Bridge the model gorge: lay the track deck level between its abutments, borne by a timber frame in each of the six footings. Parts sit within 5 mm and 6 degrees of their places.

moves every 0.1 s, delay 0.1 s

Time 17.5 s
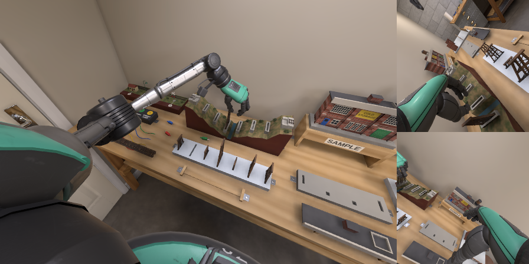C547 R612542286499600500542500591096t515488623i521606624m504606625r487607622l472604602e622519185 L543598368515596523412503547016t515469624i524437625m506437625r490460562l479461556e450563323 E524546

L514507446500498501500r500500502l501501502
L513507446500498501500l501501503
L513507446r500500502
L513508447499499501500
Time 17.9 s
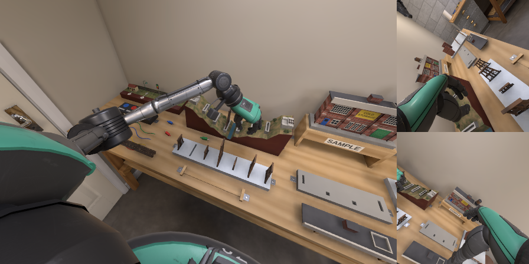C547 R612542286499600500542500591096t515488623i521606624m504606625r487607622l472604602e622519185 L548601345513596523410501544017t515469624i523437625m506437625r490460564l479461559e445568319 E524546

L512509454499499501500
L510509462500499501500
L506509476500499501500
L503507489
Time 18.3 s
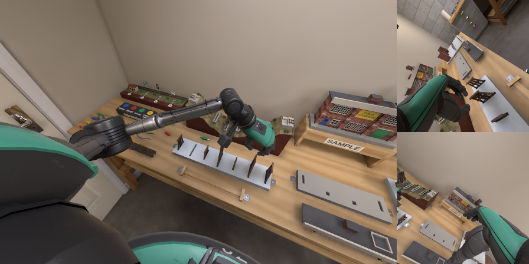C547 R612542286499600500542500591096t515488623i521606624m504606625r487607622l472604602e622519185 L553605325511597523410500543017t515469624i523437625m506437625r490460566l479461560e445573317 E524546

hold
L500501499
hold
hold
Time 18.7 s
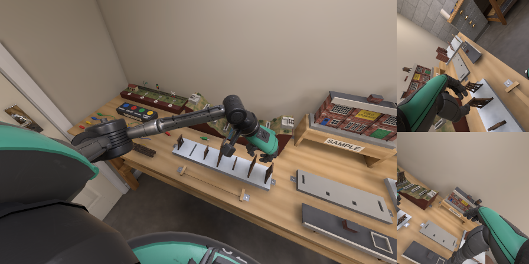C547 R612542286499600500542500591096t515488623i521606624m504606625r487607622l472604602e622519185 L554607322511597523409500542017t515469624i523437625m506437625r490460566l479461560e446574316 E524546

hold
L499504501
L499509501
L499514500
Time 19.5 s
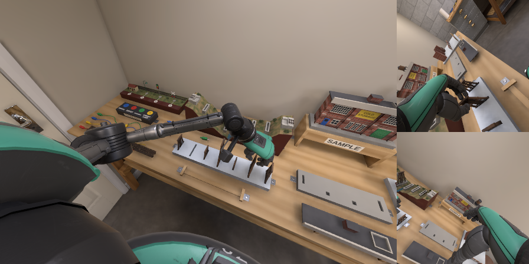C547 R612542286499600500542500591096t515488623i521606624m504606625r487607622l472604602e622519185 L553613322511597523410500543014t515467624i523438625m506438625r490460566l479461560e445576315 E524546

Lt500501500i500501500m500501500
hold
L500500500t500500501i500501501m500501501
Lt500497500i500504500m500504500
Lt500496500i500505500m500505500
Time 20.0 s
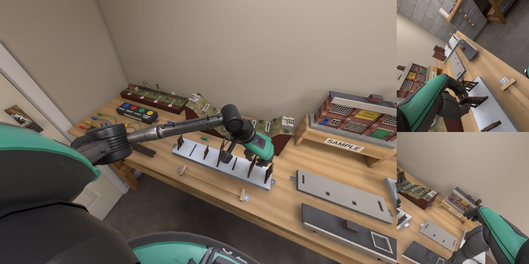C547 R612542286499600500542500591096t515488623i521606624m504606625r487607622l472604602e622519185 L553614322511597523410500543012t515467624i523440626m506440625r490460566l479461560e445576314 E524546

Lt500495500i500506500m500505500
Li500505500m500505500
Lt500496500i500506500m500505500
Lt500497499i500502499m500501499
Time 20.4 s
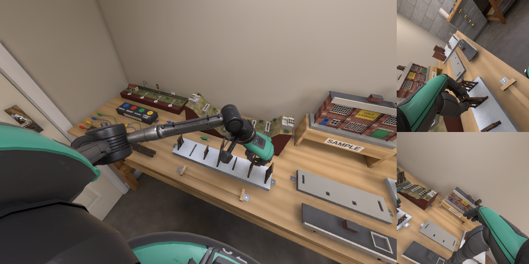C547 R612542286499600500542500591096t515488623i521606624m504606625r487607622l472604602e622519185 L553614322511597523410500543003t515463625i524446626m507446626r490460566l479461560e445576314 E524546

Lt501491497i499503498m499502498r500500499l500499498
Lt502486495i498505497m499504497r500500497l501500497
Lt502486495i498506497m499506497l501500497
Li498508497m500507497r500500497l501499497
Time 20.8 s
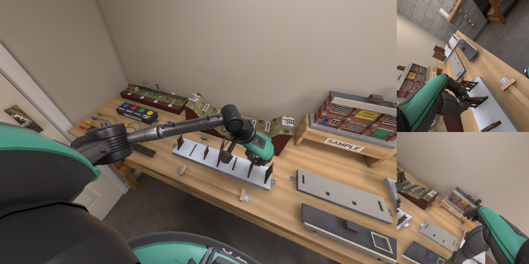C547 R612542286499600500542500591096t515488623i521606624m504606625r487607622l472604602e622519185 L553614322511597523410500543000t515461624i523446625m506446625r490460564l479461557e445576314 E524546

L500498500r500500497l501500497
L500496500l500500498
L500491500r500500497l500500498
L499485500
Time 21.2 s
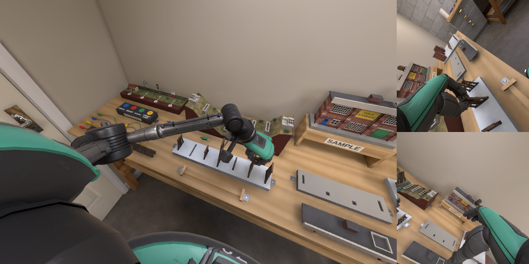C547 R612542286499600500542500591096t515488623i521606624m504606625r487607622l472604602e622519185 L553613322511597523410500543000t515461624i523447625m507446625r490460561l479461554e445576315 E524546

L498474504r500499497l500499498
L496466511e498485511
L491469525501500499500
L487479538502500498500t502487495r500499498l500499499
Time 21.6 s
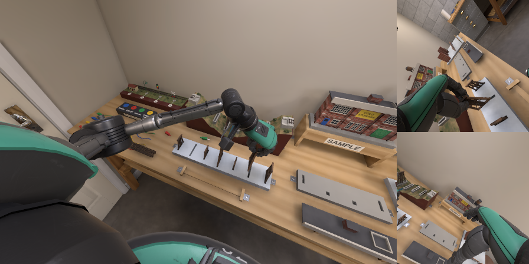C547 R612542286499600500542500591096t515488623i521606624m504606625r487607622l472604602e622519185 L552602326511597523410500543000t515461624i523446625m507447625r490459558l479460552e445572317 E524546

L485488547
L484494550501501499500
L487497552502501498500r500498499l500499499
L493498553502501498500
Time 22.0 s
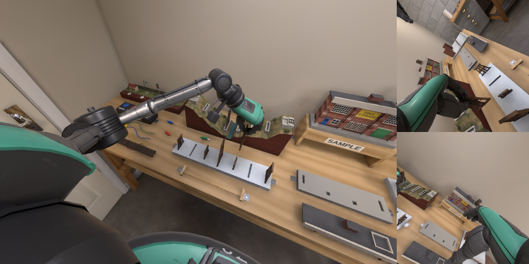C547 R612541286499600500542500591096t515488623i521606624m504606625r487607622l472604602e622519185 L546597346514596525410501543000t515461624i523446625m507447625r490458556l478459551e442567320 E524546

L503499552503501497500
L511499549504501496500
L514502541504501497500
L513504531503501498500
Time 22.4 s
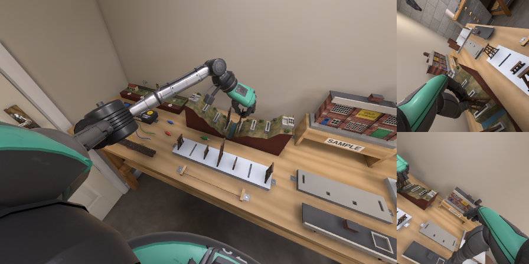C547 R612542286499600500542500591096t515488623i521606624m504606625r487607622l472604602e622519185 L548597367519594529411504545000t515461624i523446625m507447625r490457556l478458551e449564322 E524546

L508505519502501498500
L504506508
L501504502
hold
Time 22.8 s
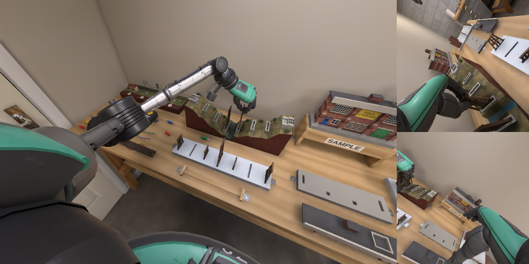C547 R612542286499600500542500591096t515488623i521606624m504606625r487607622l472604602e622519185 L552599375521593530411505546000t515461624i523446625m507447625r490457556l478458551e457563323 E524546

hold
hold
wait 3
L500500500501501500500
L501500499501504501500
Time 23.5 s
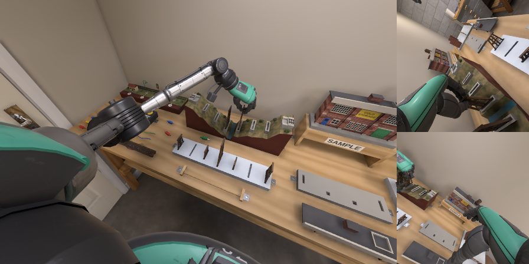C547 R612542286499600500542500591096t515488623i521606624m504606625r487607622l472604602e622519185 L552599375521593530411505546000t515461624i523446625m507447625r490457556l478458551e457563323 E524546

L501501499500505501500
L501502500
L500504500500501500500
L499505499
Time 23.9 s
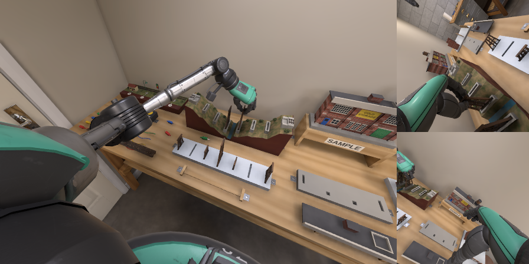C547 R612542286499600500542500591096t515488623i521606624m504606625r487607622l472604602e622519185 L552600375522593530414504550000t515461624i523446625m507447625r490457556l478458551e459563323 E524546

L499505499
L499504498
L500504499499500501500
L500504501498500501500
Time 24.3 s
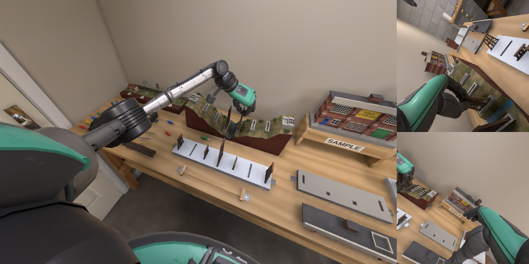C547 R612542286499600500542500591096t515488623i521606624m504606625r487607622l472604602e622519185 L552602374521593530414504551000t515461624i523446625m507447625r490457556l478458551e458564322 E524546

L502503503497500501500
L502503504496500502500
L502503504495500502500
L502504505495500502500
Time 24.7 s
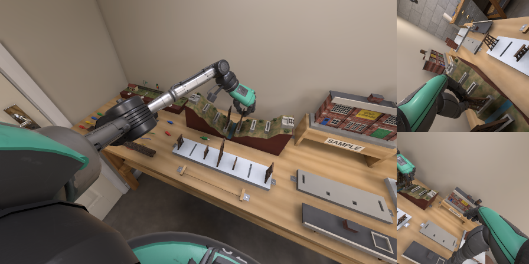C547 R612542286499600500542500591096t515488623i521606624m504606625r487607622l472604602e622519185 L552604375519595525414504551000t515461624i523446625m507447625r490457556l478458551e462562322 E524546

L502503504496500502500
L501502502
L500501501
L500501500
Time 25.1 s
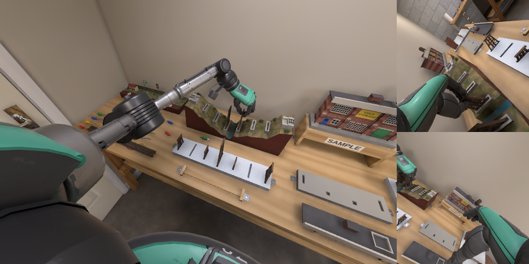C547 R612542286499600500542500591096t515488623i521606624m504606625r487607622l472604602e621519185 L553605376517596520414505550000t515461624i523446625m507447625r490457556l478458551e467560323 E524546

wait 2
Lt502489496i499506498m499504498
L500499500t501495499i500503499m500502499
Lt500501500i500499500m500499500
L500497500t500501500
L500492499t500502500i499498500m500498500
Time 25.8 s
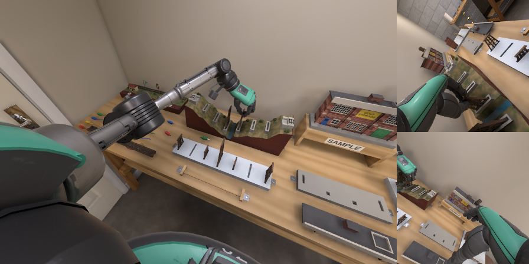C547 R612542286499600500542500591096t515488623i521606624m504606625r487607622l472604602e622519185 L553605376517596521414504550001t515462624i524446626m507446625r490457556l478458551e468560323 E524546

L500486497t500502500i500498500m500498500
L502483489t500504500i500495500m500495500
L505483478500499501500t500506500i500493500m500493500r500501502l500501501e485501502
L509492463500498501500t500504500i500494500m500494500r500502506l501502505
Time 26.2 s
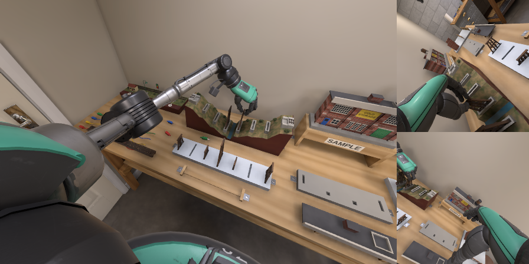C547 R612542286499600500542500591096t515488623i521606624m504606625r487607622l472604602e622519185 L553600374517596521414505550007t515465624i523443626m507443625r490457556l478458551e465559323 E524546

L512501452500498501500r500502504l500502504
L513507447500498501500t500501500r500502507l501502506
L514509446500498501500
L514510445500498501500r500500504l501500504
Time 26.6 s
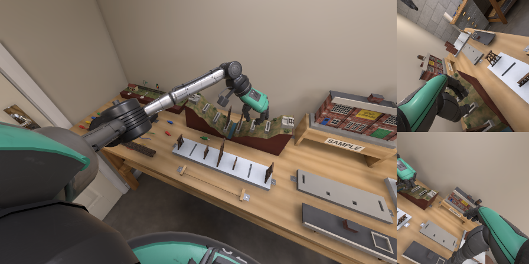C547 R612542286499600500542500591096t515488623i521606624m504606625r487607622l472604602e622519185 L558599356515596522412503548017t515469624i523437626m507437625r490459561l478460555e458564322 E524546

L514510446500498501500r500500502l500500502
L514510446
L514511447500498500500
L512512453500498501500
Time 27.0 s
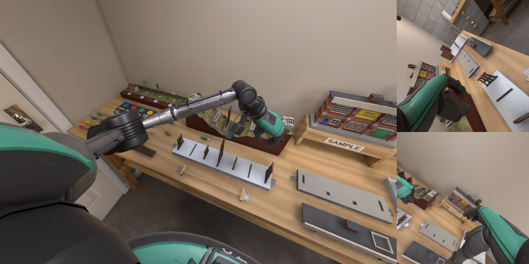C547 R612542286499600500542500591096t515488623i521606624m504606625r487607622l472604602e622519185 L563604332513597523411501545017t515469624i523437626m507437625r490460565l479461559e456570319 E524546

L509511461
L506509476500499501500
L503508488
hold
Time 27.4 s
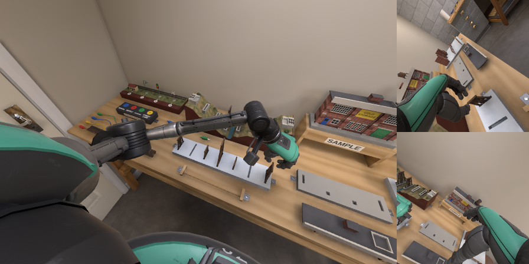C547 R612542286499600500542500591096t515488623i521606624m504606625r487607622l472604602e622519185 L567609316511597523410500543017t515469624i523437626m507437625r490460565l478461559e458574316 E524546

hold
hold
L500500500
L500500500
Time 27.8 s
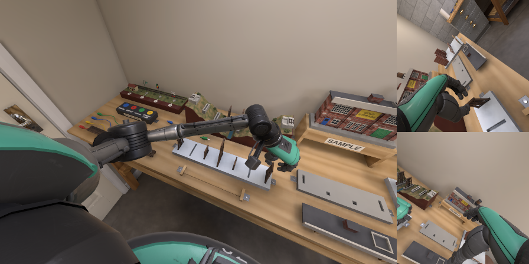C547 R612542286499600500542500591096t515488623i521606624m504606625r487607622l472604602e622519185 L567610315511597523410500543017t515469624i523437626m507437625r490460565l478461559e459575316 E524546

hold
hold
L500504501
L501509501
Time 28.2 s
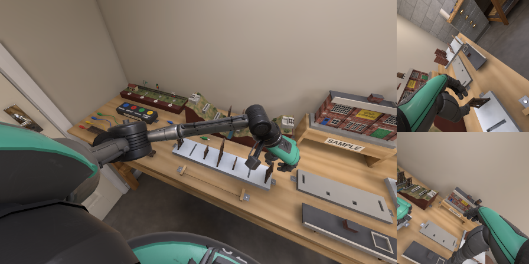C547 R612542286499600500542500591096t515488623i521606624m504606625r487607622l472604602e622519185 L567610315511597523410500543017t515469624i523437626m507437625r490460565l478461559e459575316 E524546

L501514501
L500516501t500498500i501502500m500502500
L500514501500500499500t500497499i500503499e497502498
L500509500t500499500i500502500m500501500
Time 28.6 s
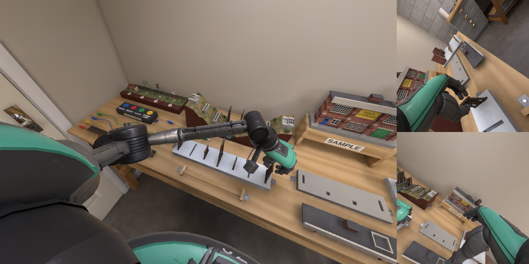C547 R612542286499600500542500591096t515488623i521606624m504606625r487607622l472604602e622519185 L568616315511597523410500543016t515469624i524438626m507438625r490460565l478461559e459577314 E524546

Lt500497499i500502499m500501499
Lt501493498i500504499m500503499r500500498l501499498
Lt500501500i500501500m499500500r500500501l501500500
Lt500498500i500501500m500502500r499500500l500500499
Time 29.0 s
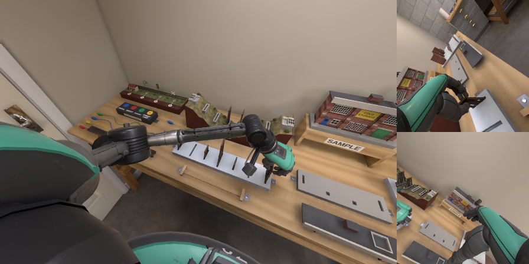C547 R612542286499600500542500591096t515488623i521606624m504606625r487607622l472604602e622519185 L568618315512597523410501543008t515464623i524442624m507441624r490460565l479461558e458577314 E524546

Lt500501502i500502501m500503501r500500502l500500501
Li500503501r500500501l500500501
Lt500498501i500504501m500504501
Lt500496500i500506500m500505500
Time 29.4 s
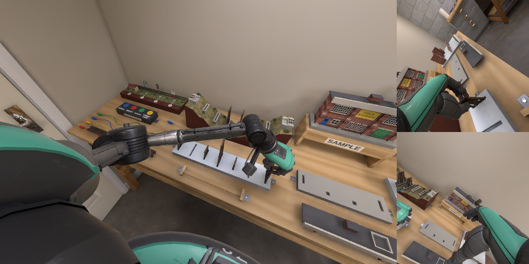C547 R612542286499600500542500591096t515488623i521606624m504606625r487607622l472604602e622519185 L568618315512597523410501543006t515465624i524443626m506443625r490460566l479461559e458577314 E524546

Lt500495500i500506499m500505500
Lt500499499i500503499m500501499
Lt501493497i499503498m500502498r500500499l500500499
Lt501487495i498505498m499504497r500500497l500500497
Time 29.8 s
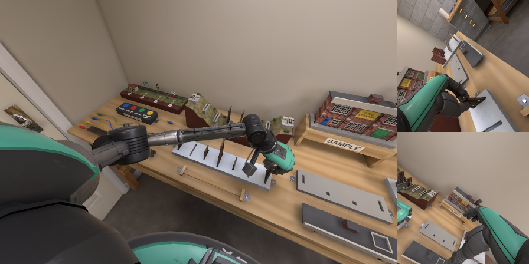C547 R612542286499600500542500591096t515488623i521606624m504606625r487607622l472604602e622519185 L568618315512597523410501543002t515464625i524447626m506446625r490460566l479461560e458577314 E524546

Lt502484494i498507497m499506497l501500497
Lt502486495r500500497
L500498500r500500497l501499498
L500494500l500500498
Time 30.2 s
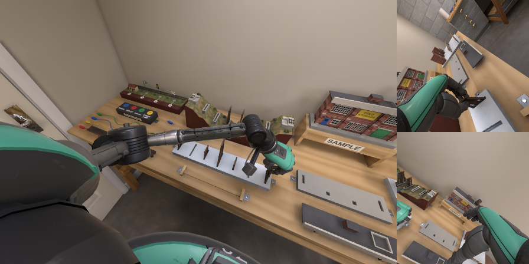C547 R612542286499600500542500591096t515488623i521606624m504606625r487607622l472604602e622519185 L568618315512597523410501543000t515461624i524447625m506446625r490460563l479461557e458577314 E524546

L500488500r500500497l500500498
L497478503r500500497l500500498
L494468507
L487466515r500499497l500499498
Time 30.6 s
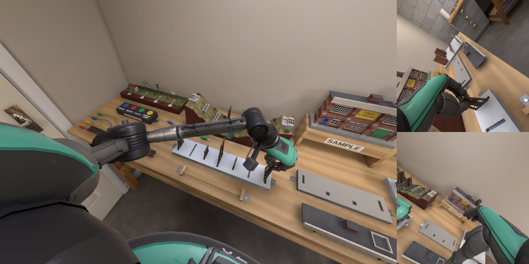C547 R612542286499600500542500591096t515488623i521606624m504606625r487607622l472604602e622519185 L567611316512597523410501543000t515461624i524447625m506447625r491460560l479460554e458575315 E524546

L478472528501500500500
L470481537
L466489542500501499500r499499499l500499499
L465494543500501499500
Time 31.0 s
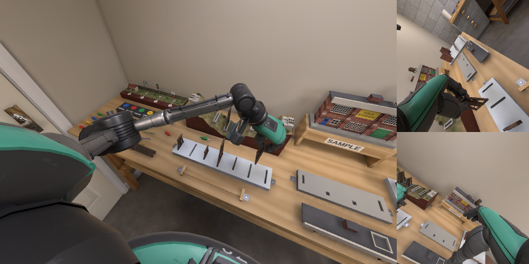C547 R612542286499600500542500591096t515488623i521606624m504606625r487607622l472604602e622519185 L557600329512596524410501543000t515461624i524447625m506447625r491459557l479460552e451570319 E524546

L466495543
L466495543501500500500i498508497r500499499l500499499
L466495544
L466495543501500499500
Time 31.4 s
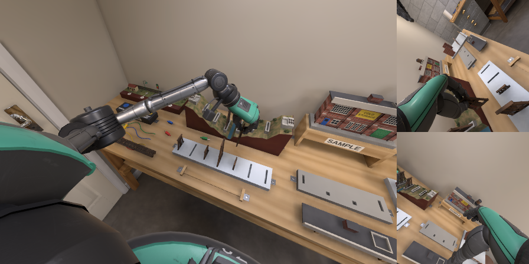C547 R612542286499600500542500591096t515488623i521606624m504606625r487607622l472604602e622519185 L543598348514596525410501544000t515461624i524447625m506447625r490458556l478458551e441566320 E524546

L466494543501501499500
L466495544
L468495545501500500500
L475496544502501499500
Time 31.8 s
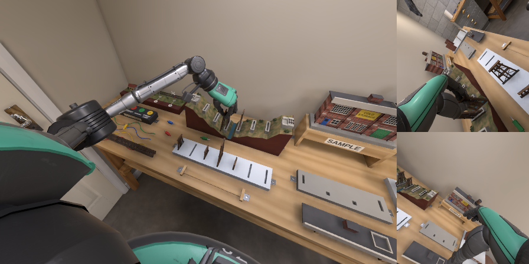C547 R612542286499600500542500591096t515488623i521606624m504606625r487607622l472604602e622519185 L529596367515596525411502545000t515461624i524447625m506447625r490458556l478458551e436563320 E524546

L486496542504502497500e510491507
L497502536504502496500
L505508528504502496500
L507512518503501498500
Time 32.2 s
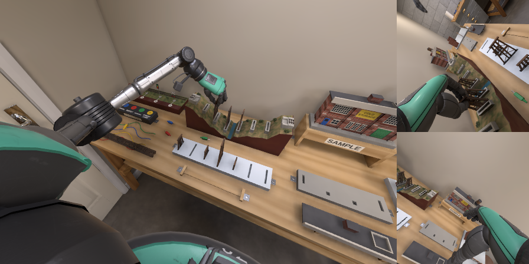C547 R612542286499600500542500591096t515488623i521606624m504606625r487607622l472604602e622519185 L524596384520594529412505547000t515461624i524447625m506447625r490458556l478458551e439560322 E524546

L505511508
L501507502501500500500
hold
hold
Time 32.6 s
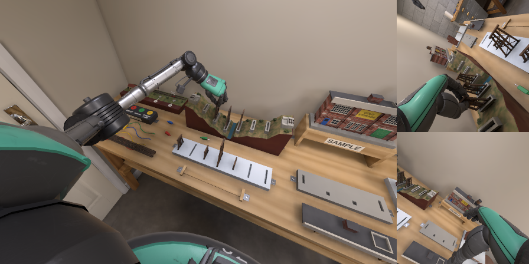C547 R612542286499600500542500591096t515488623i521606624m504606625r487607622l472604602e622519185 L526599387522593531412505548000t515461624i524447625m506447625r490458556l478458551e444561323 E524546

hold
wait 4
L500500499
L500500499498500499500
L500501499498500498500
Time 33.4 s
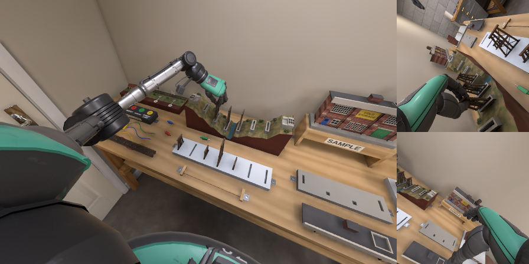C547 R612542286499600500542500591096t515488623i521606624m504606625r487607622l472604602e622519185 L526599387522593531412505548000t515461624i524447625m506447625r490458556l478458551e444561323 E524546

L500502499
L500503499
L500504500
L500504499
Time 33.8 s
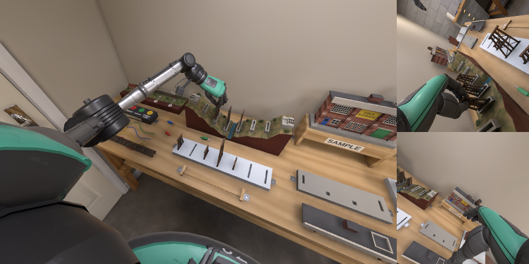C547 R612542286499600500542500591096t515488623i521606624m504606625r487607622l472604602e622519185 L526600387523593529412507548000t515461624i524447625m506447625r490458556l478458551e444562323 E524546

L499504498
L499504499499500501500
L500504501497500501500
L502504503496500501500
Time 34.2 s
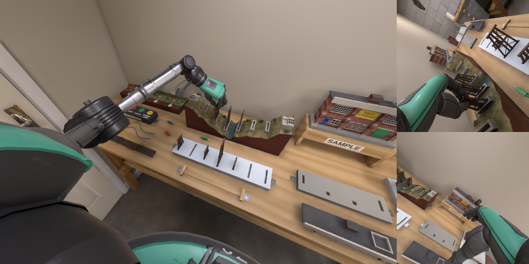C547 R612542286499600500542500591096t515488623i521606624m504606625r487607622l472604602e622519185 L525602386523593529412507548000t515461624i524447625m506447625r490458556l478458551e444562322 E524546

L502504504496500502500
L502504504496500503500
L502503504495500503500
L502503503496500502500t503487496i498509497r500499500
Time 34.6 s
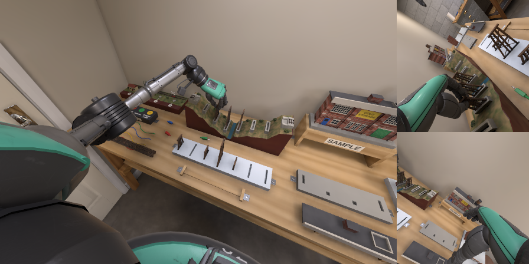C547 R612542286499600500542500591096t515488623i521606624m504606625r487607622l472604602e622519185 L526604388520595523412507547000t515461624i524447625m506447625r490458556l478458551e449561324 E524546

L501502502498500501500
L500502501499500500500
hold
hold
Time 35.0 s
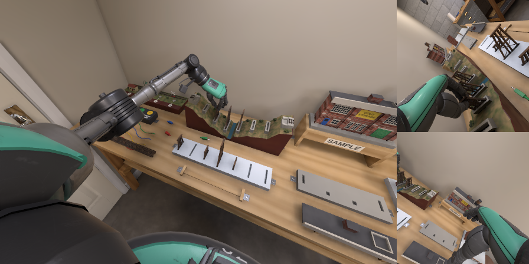C547 R612542286499600500542500591096t515488623i521606624m504606625r487607622l472604602e622519185 L527605389518596519412508547000t515461624i524447626m506447625r490457556l478458551e454559324 E524546

hold
L500500500t503489496i498507497m500504498
Lt501496499i499503499m500501499
L500499500t500501500i500499500m500499500
L500497500t500501500i500499500m500499500
L500493500t500502500i500498500m500498500
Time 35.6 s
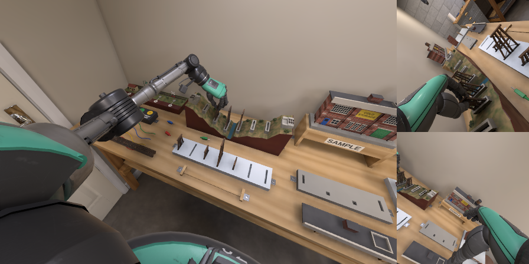C547 R612542286499600500542500591096t515488623i521606624m504606625r487607622l472604602e622519185 L527605389518596519412508547002t515463624i524446626m506445625r490457556l478458551e454559324 E524546

L499488499t500502500i500498500m500498500
L496484492501499502500t500505500i500494500m500495500r500500501l500500501
L492483483502498503500t500506500i500492499m500493500r500501502l500502504
L483491473502497504500t500504500r500502506l500501503e458506492
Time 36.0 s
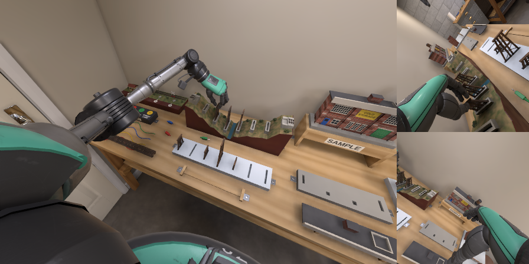C547 R612542286499600500542500591096t515488623i521606624m504606625r487607622l472604602e621519184 L526600386517597520411506546009t515467624i524442626m506442625r490457557l478458551e451558324 E524546

L474501467503496505500i500496500r500501504l500501504e449506487
L466509465
L460513467r500502503l501502504
L457514471r500502504
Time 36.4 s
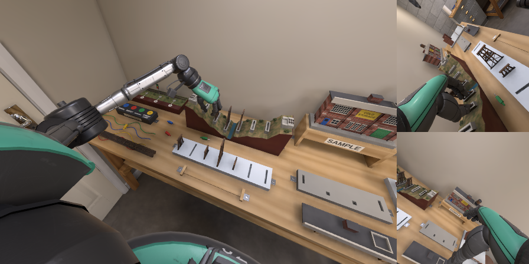C547 R612542286499600500542500591096t515488623i521606624m504606625r487607622l472604602e622519185 L513601373511596524409499542017t515469624i524437626m506437625r490459561l478459556e431561320 E524546

L456515473l501501503
L456516474r500500502
L457516475r500499501
L463515478r500499501
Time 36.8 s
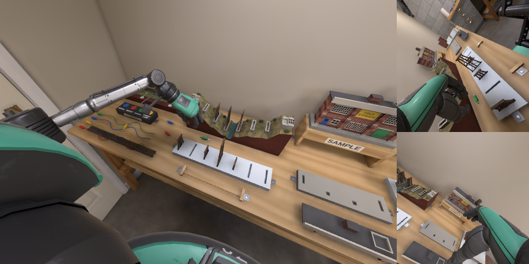C547 R612542286499600500542500591096t515488623i521606624m504606625r487607622l472604602e622519185 L495608362511596524410500543018t515470624i524437626m506437625r490461565l479461559e410559308 E524546

L471514482
L482512489
L492509496
hold
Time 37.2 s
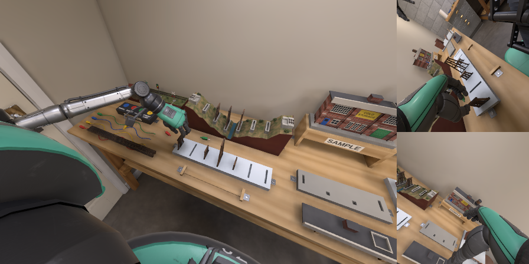C547 R612542286499600500542500591096t515488623i521606624m504606625r487607622l472604602e622519185 L484613355511596524410500543018t515470624i524437626m506437625r490460566l479461559e399553301 E524546

hold
L500500500
hold
hold
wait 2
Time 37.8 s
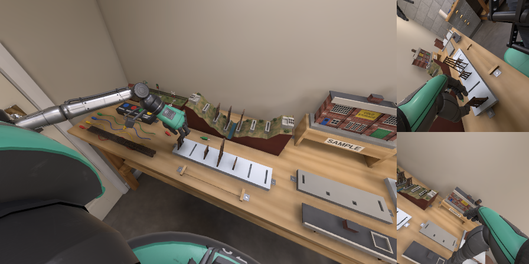C547 R612542286499600500542500591096t515488623i521606624m504606625r487607622l472604602e622519185 L484614355511597523410500543018t515470624i524437626m506437625r490460566l479461559e399553300 E524546

L500504500
L499508499
L499514499
L500516499t500498500i500502500m500502501
L500513499t501496499i499503499m500501500e502502501
